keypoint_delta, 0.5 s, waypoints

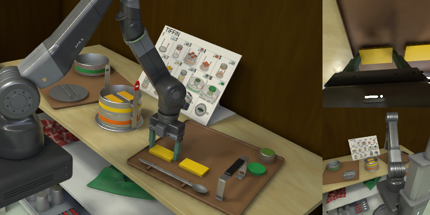R 86 774 1197, 0 100 0, 83 0 -56, 87. Base. Camera 1552, 5 46 89, 100 -10 0

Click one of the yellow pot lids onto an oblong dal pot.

R496438555515500497489500505 B500500500
